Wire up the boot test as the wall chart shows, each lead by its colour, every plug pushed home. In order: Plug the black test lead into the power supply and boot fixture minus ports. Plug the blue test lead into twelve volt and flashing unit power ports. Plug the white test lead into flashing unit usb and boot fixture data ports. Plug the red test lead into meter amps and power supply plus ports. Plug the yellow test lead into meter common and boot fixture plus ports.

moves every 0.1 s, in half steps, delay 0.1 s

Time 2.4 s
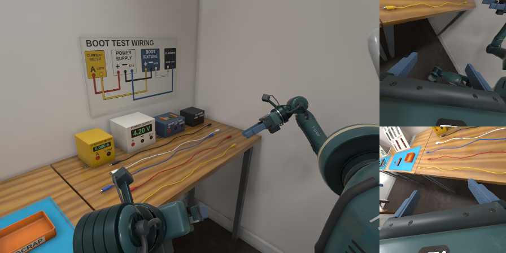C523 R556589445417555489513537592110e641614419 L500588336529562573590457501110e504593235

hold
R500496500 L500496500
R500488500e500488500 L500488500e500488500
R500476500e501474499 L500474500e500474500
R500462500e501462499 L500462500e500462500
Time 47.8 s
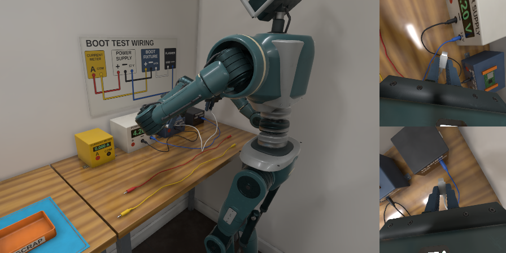C523 R528605568482593533588500548016e591598521 L480605499466594507470482594016e471570427

hold
hold
hold
hold
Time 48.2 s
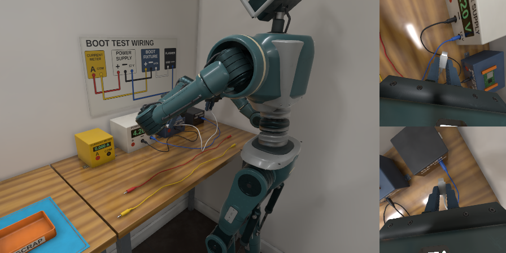C523 R528605568482593534588499548016e591598521 L480605499466594507470482594016e471570427

L501502502500502500500
R499504498500498500500 L505504506498506501500
R497510497500494500500 L511508517498510504500
R498516494500490500500 L520514530498518507500
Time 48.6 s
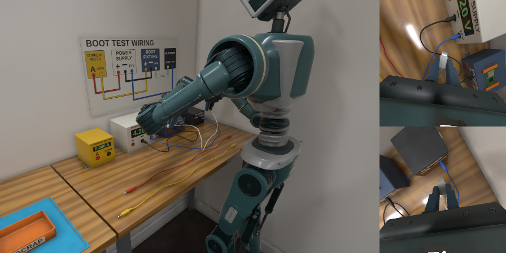C523 R528606568482593533587499549016e592598521 L480606500465593507473482595016e471570427

R496520493500488500500 L528518539496526508500
R495524491500486500500 L532522544496532508500
R495526491498484501500 L531522547495534509500
R495524491498484501500 L533524545495534509500
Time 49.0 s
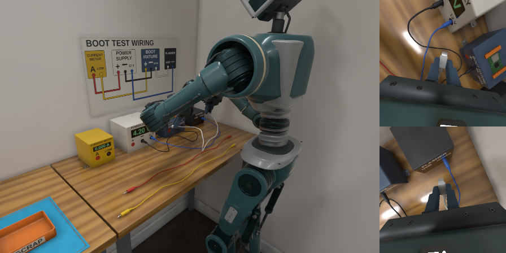C523 R527610566479592532583499556016e595599520 L486610508462592512492484598016e473571434

R497524490500484500500 L533524545495534509500
R497526490499484498500 L533524545496534508500
R495526491500484500500 L533522545496534508500
R495526491498486501500 L533522545496534511500
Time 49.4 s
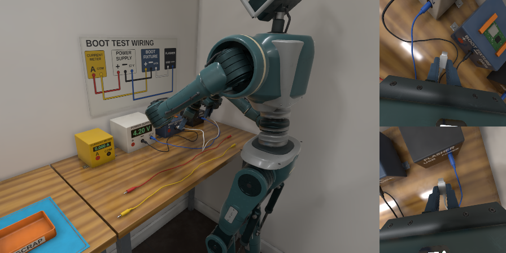C523 R526616564475593528575499567016e600600520 L494615519459589519521488597016e477571444

R495524491498486501500 L532522544496534511500
R496524493500484500500 L532524544495534509500
R496524493500484500500 L532524544496532508500
R496524493500488500500 L532524544496532508500
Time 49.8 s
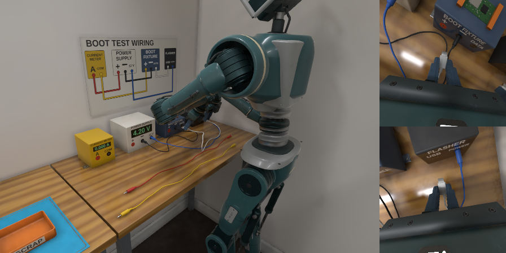C523 R525620563473593526568500573016e602600520 L500620527458587525541493591016e479570450

R492520496500490500500 L532522544496532508500
R491516502 L527522545496528508500
R490512506 L520522543498522507500
R491508508 L507518533498514504500
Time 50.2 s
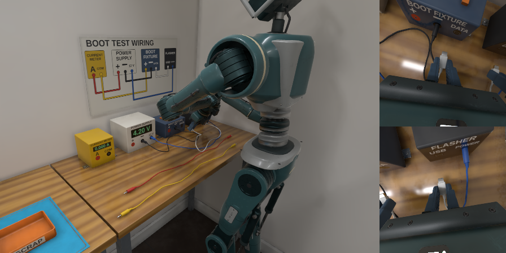C523 R524624562471593524564500577016e604600521 L506624536459585532560499580016e484569457

R492504506 L497514521
R497502503 L496508508500502500500
hold
hold
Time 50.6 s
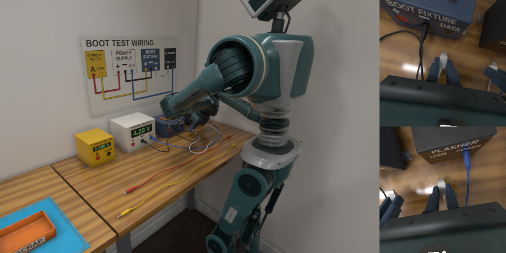C523 R522625563471593524564500577016e603600522 L506627540459585534563500577016e486569460

R500500500
hold
R498500501 L498500501
R497500505 L494500505497500497500
R491500511 L486498509495502494500
R484500521 L475496513491502489500
